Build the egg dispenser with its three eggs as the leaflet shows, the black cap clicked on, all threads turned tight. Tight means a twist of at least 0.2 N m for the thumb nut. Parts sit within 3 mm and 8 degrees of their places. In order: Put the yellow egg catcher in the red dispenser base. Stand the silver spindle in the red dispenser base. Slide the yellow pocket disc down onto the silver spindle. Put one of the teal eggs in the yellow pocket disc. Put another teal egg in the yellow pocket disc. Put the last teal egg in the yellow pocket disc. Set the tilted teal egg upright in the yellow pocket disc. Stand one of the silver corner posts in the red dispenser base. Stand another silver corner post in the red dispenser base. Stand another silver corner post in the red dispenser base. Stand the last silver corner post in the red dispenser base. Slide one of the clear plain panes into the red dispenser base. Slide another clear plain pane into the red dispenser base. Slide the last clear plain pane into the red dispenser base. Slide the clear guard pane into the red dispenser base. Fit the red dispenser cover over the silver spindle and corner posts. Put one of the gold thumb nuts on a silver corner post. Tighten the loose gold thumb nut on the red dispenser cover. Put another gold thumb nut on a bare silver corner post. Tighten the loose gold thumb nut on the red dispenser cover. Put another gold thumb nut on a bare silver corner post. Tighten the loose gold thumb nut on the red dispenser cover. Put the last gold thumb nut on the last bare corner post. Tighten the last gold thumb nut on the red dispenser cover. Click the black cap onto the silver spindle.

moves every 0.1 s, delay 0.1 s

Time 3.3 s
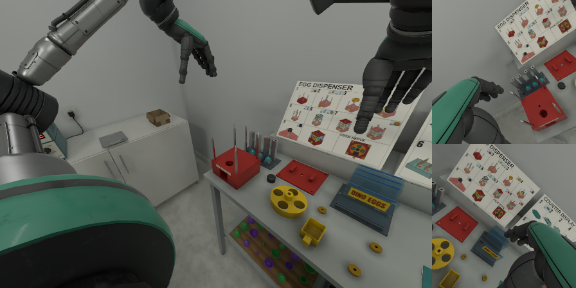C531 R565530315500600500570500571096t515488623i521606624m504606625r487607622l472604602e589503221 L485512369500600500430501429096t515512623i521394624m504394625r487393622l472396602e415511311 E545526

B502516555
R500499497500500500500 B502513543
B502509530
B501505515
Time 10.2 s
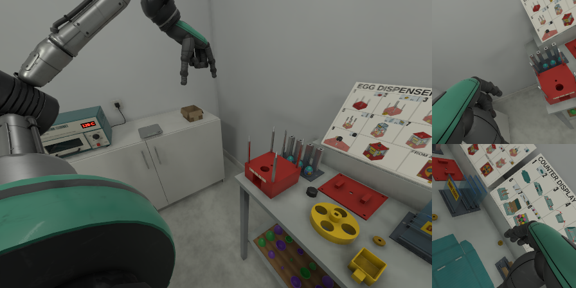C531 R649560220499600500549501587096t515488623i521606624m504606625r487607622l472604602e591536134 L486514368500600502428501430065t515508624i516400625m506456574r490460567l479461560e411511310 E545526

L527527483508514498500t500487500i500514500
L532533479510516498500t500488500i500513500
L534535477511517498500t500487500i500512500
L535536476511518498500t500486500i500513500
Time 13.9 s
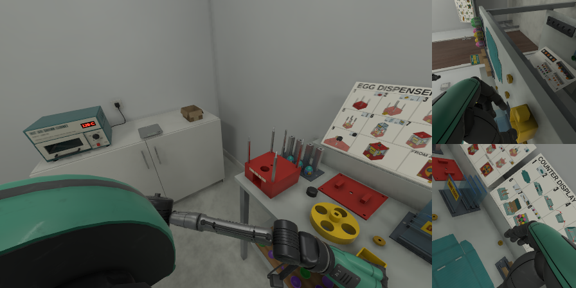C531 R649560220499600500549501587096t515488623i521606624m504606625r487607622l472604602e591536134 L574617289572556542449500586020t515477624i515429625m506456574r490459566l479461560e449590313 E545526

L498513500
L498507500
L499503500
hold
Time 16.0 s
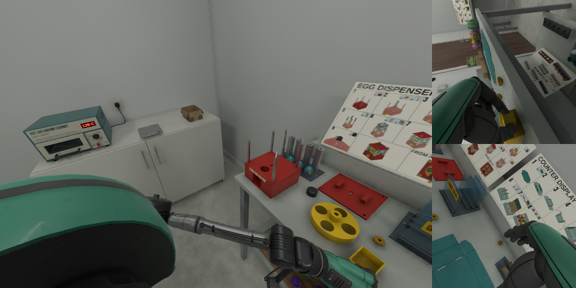C531 R649560220499600500549501587096t515488623i521606624m504606625r487607622l472604602e591536134 L574623289572556541450500587005t515469624i516442625m506456571r490460562l479461556e448591312 E545526

Lm500500497r500500497l500500498
Le498508492
Li505527487m500500497r500499497l500499498e496517480
Le496522472
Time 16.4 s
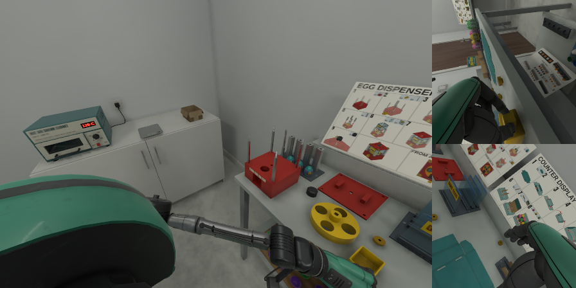C531 R649559220499600500549501587096t515488623i521606624m504606625r487607622l472604602e591536134 L574622289572556541450500587004t516468624i516442625m506456567r490460559l479461553e447592311 E545526

R500499500500501500500 Lm500500497l500499499e497523468
L500500500e498523464
Lm500499498r499499499l500499499e500522461
Le502520458
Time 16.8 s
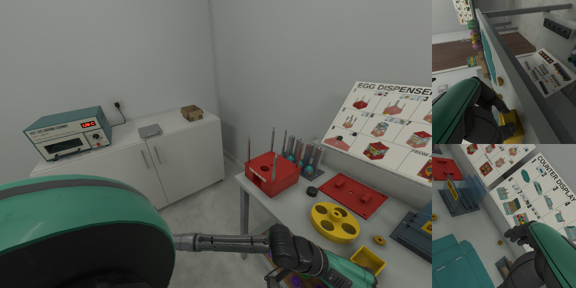C531 R649559220499600500550501587096t515488623i521606624m504606625r487607622l472604602e592536134 L574622289572556541450500587004t516468624i517442626m506456564r490459557l479460552e446601298 E545526

L500493500e504514469
L499484501r500499499e505506487
L491477506
L479475514500498500500
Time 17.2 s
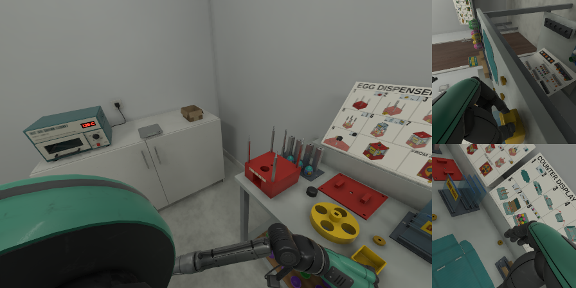C531 R649559220499600500550501587096t515488623i521606624m504606625r487607622l472604602e591536134 L573619289572556541451500587005t516468624i517442626m506455563r490458556l478459551e447607286 E545526

R499499500 L467478522500497500500
L459484527500497500500e460481513
L456487530500497500500e455476512
L456488531500497500500e454470511
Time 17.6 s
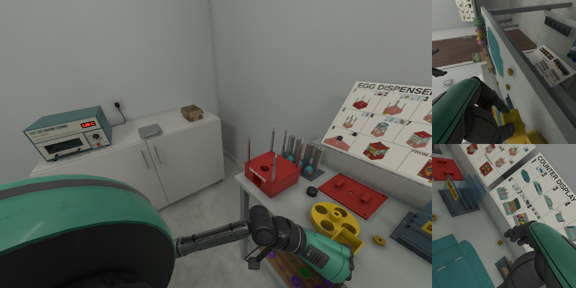C531 R649559220499600500550501587096t515488623i521606624m504606625r487607622l472604602e591535134 L561610297571556543448500585005t515468624i517442626m506455563r490457556l478459551e435601291 E545526

L457489533500497500500e455466511
L459489536500497500500e458463509
L462489539500497500500e464465505
L465488542501496500500e472470500
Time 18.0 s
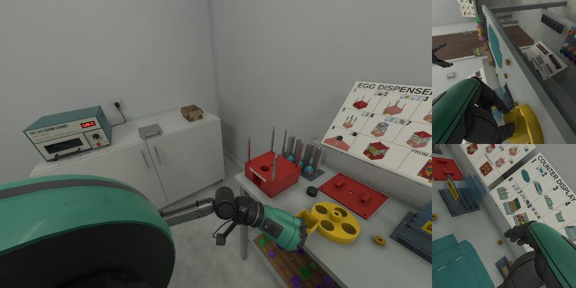C531 R649559220499600500550501587096t515488623i521606624m504606625r487607622l472604602e591535134 L542605310569556546445500583005t515468624i517442626m506455563r490457556l478459551e416587295 E545526

L468490544501496500500e480480495
L470490547500497500500e488490493
L472490549500497500500e494497495
L473490549500496500500
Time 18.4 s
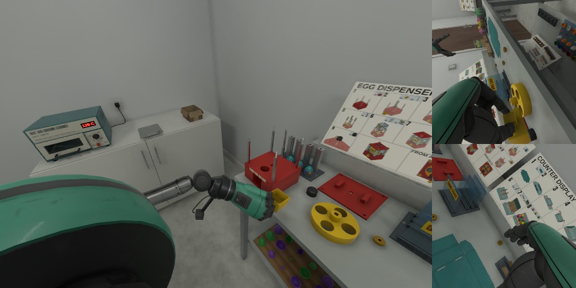C531 R649559220499600500550501587096t515488623i521606624m504606625r487607622l472604602e591536134 L528601328568556548442500581005t515468624i517442626m506455563r490457556l478459551e407579293 E545526

L474492548
L476494546500497500500
L480500538500497500500
L486507527t504475490
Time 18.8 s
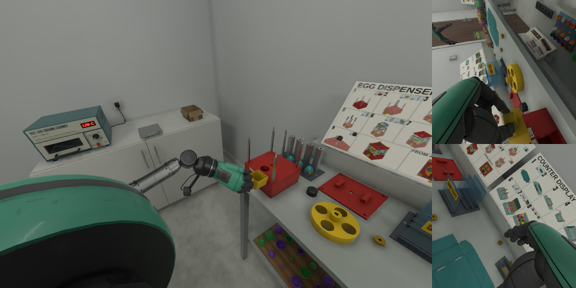C531 R649559220499600500550501587096t515488623i521606624m504606625r487607622l472604602e591535134 L517597347566556551439501579005t515468624i517442626m506455563r490457556l478459551e407579293 E545526

L491513518
L494517511500499501500
L496518506
L498519503501499500500e501503497
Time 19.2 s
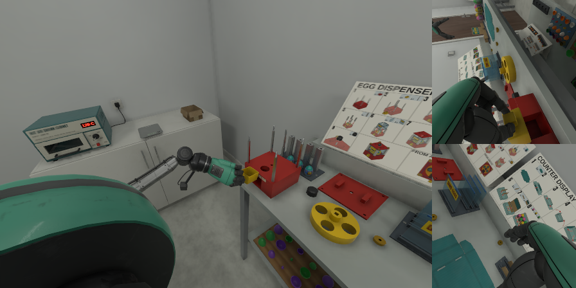C531 R649559220499600500550501587096t515488623i521606624m504606625r487607622l472604602e591535134 L512602356565556552437501578005t515468624i517442626m506455563r490457556l478459551e409581294 E545526

L499520501
L500520500
L500520500
L500520500
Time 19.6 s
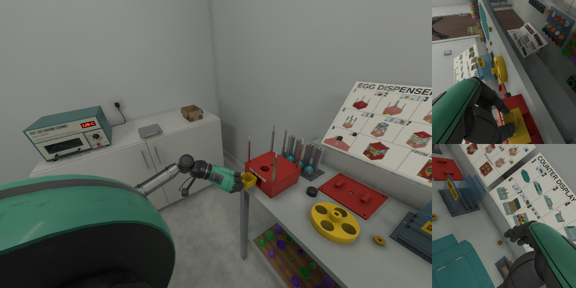C531 R649559220499600500550501587096t515488623i521606624m504606625r487607622l472604602e591535134 L512610357565555553437500577005t515468624i517442626m506455563r490457556l478459551e410583292 E545526

L500519500
L500517499
L500511499
Lt505474490
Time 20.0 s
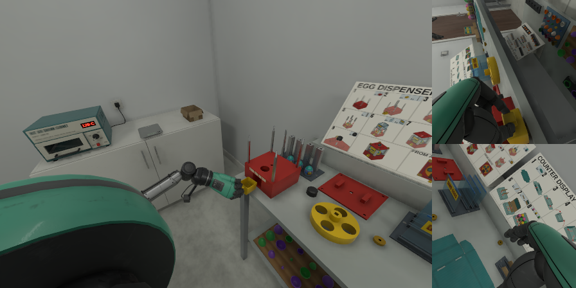C531 R649559220499600500550501587096t515488623i521606624m504606625r487607622l472604602e591535134 L512618357564555553437500577005t515468624i517442626m506455563r490457556l478459551e411586291 E545526

L500500500
hold
hold
L500500500499502499500
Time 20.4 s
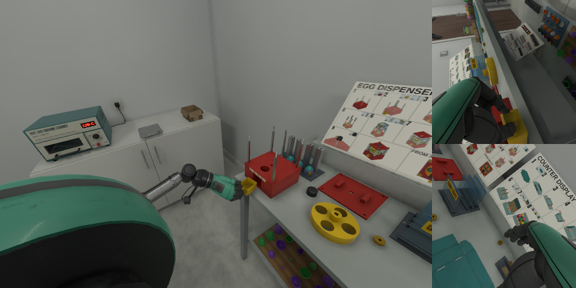C531 R649559220499600500550501587096t515488623i521606624m504606625r487607622l472604602e591535134 L512619357565555553437500577005t517468624i517442626m506455563r490457556l478459551e412586290 E545526

L500500500499504498500
L500501500500505497500
L500501499500505496500
L500501499500503497500
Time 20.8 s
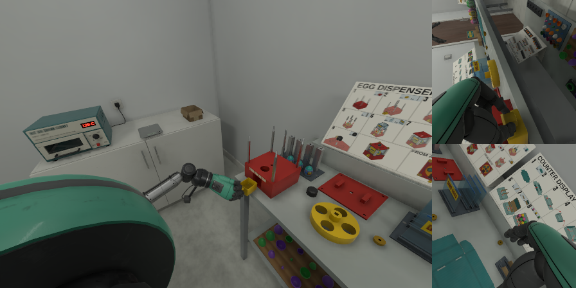C531 R649559220499600500550501587096t515488623i521606624m504606625r487607622l472604602e591535134 L512619357568554549440502580005t517468624i517442626m506455563r490457556l478459551e413587291 E545526

L501500500500501498500
hold
hold
L503499500503501501500
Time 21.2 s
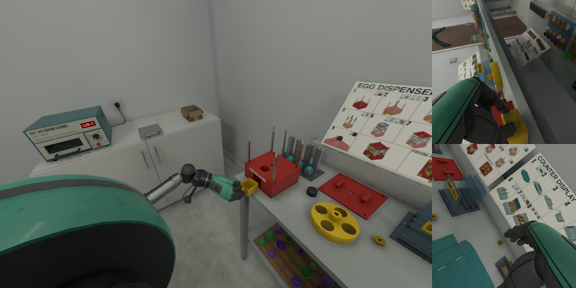C531 R649559220499600500550501587096t515488623i521606624m504606625r487607622l472604602e591535134 L512620357572551548443504582005t517468624i517442626m506455563r490457556l478459551e414589291 E545526

L506499500507501501500
L507499501
L507499501e502499504
L506500501500501500500e502498506
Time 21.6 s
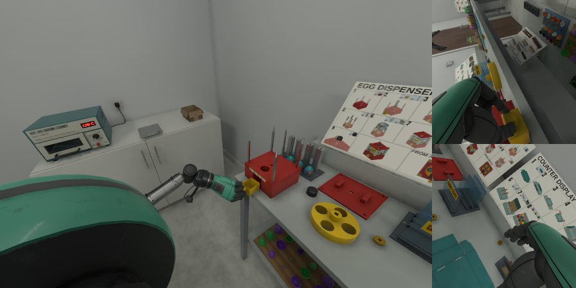C531 R649559220499600500550501587096t515488623i521606624m504606625r487607622l472604602e591535134 L514619357572549550443498582005t517468624i517442626m506455563r490457556l478459551e415589291 E545526

L506500502500502500500
L507501505500504500500
L508501507500504500500
L508502506t501474489
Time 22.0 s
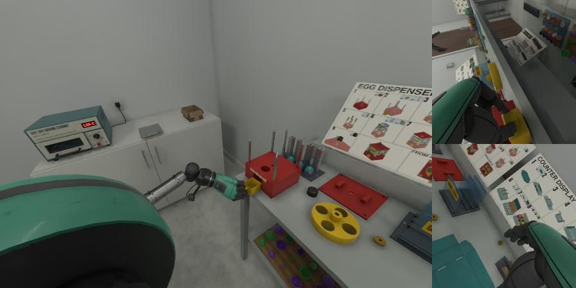C531 R650559220500600500550501587096t515488623i521606624m504606625r487607622l472604602e592536134 L516619358573549548446498584005t518469624i517442625m506455563r490457556l478459551e416588294 E545526

hold
L507503504
hold
hold
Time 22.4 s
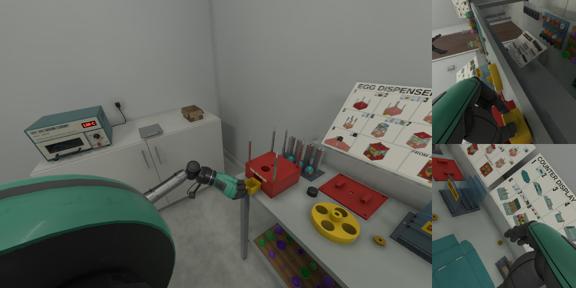C531 R650559220500600500550500587096t515488623i521606624m504606625r487607622l472604602e592536134 L517619359574549547447498585006t518470624i517443625m506455563r490457556l478459551e417588295 E545526

L504503502
L500503500
L497502499
L495501497
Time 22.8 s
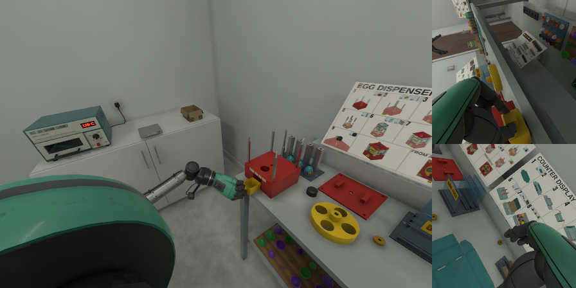C531 R649559220499600500550501587096t515488623i521606624m504606625r487607622l472604602e592536134 L516619358574549547447498585006t518470624i517443625m506455563r490457556l478459551e416588294 E545526

L493500496
L492500496
L495499497
hold
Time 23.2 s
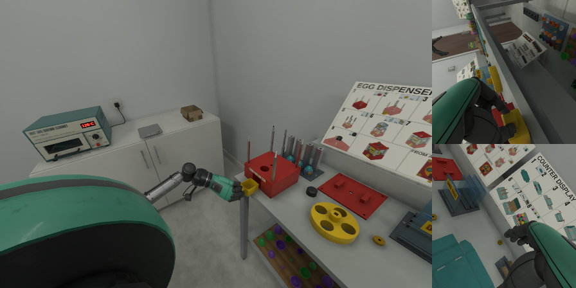C531 R649559220499600500550501587096t515488623i521606624m504606625r487607622l472604602e592535134 L513619357574549547447498585006t517469624i517443625m506455563r490457556l478459551e414588292 E545526

L500500500
hold
L500500500
L501500499501499498500
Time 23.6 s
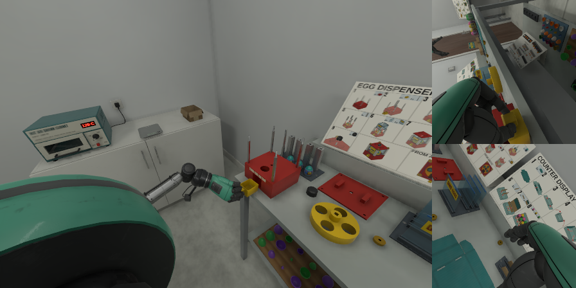C531 R649559220499600500550501587096t515488623i521606624m504606625r487607622l472604602e591535134 L512619356574549547447498585006t517469624i517443625m506455563r490457556l478459551e414588291 E545526

L502501499503497496500
L502502498503495495500
L502502498503495495500
hold
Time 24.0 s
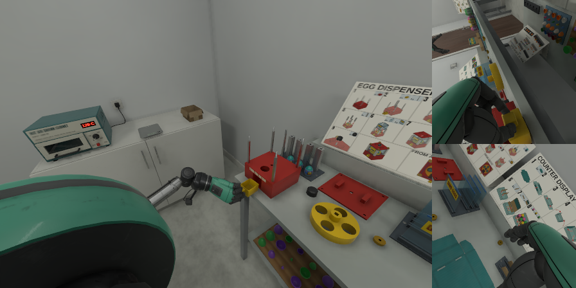C531 R649559220499600500550501587096t515488623i521606624m504606625r487607622l472604602e591535134 L513620356574543552443498582006t517469624i517443625m506455563r490457556l478459551e414590288 E545526

hold
hold
L503499502501500497500
L506498503502500495500
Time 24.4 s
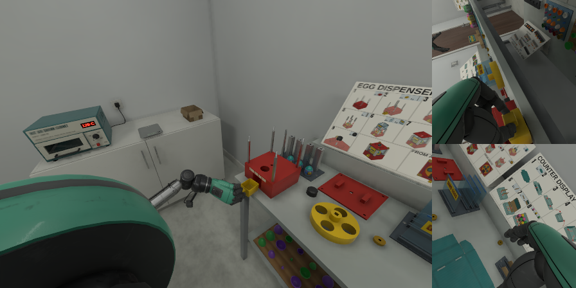C531 R649559220499600500550501587096t515488623i521606624m504606625r487607622l472604602e591535134 L514620356574541553442498581006t517469624i517443625m506455563r490457556l478459551e415592286 E545526

L507499501
L506499500
L505500501500501500500
L504499503500502500500
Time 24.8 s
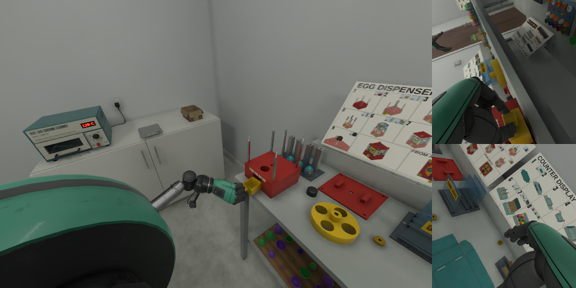C531 R649559220499600500550501587096t515488623i521606624m504606625r487607622l472604602e591535134 L516619357576537554442499581006t517469624i517443625m506455563r490457556l478459551e417594285 E545526

L505500505500503500500
L505500505500504500500
L503499504
Le499497504
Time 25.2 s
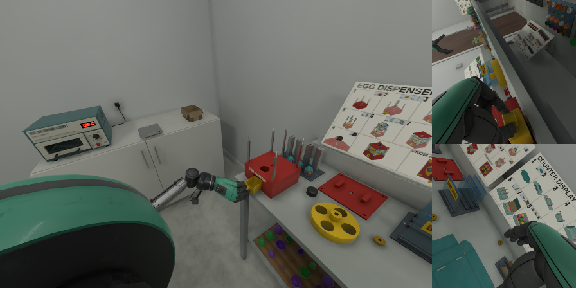C531 R649559220499600500550501587096t515488623i521606624m504606625r487607622l472604602e591535134 L518619359578537551446499584006t517469624i517443625m506455563r490457556l478459551e419594289 E545526

hold
hold
L502501506501507499500
L504502512501512499500t503473490
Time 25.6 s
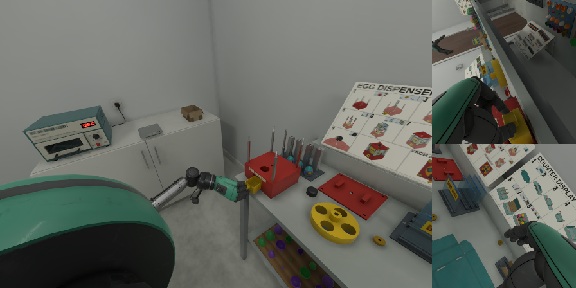C531 R649559220499600500550501587096t515488623i521606624m504606625r487607622l472604602e591536134 L519619359579537550447499585006t517469624i517443625m506455563r490457556l478459551e419593290 E545526

L510500515501510499500
L514500512500505500500
L516500510500502500500
L515501508
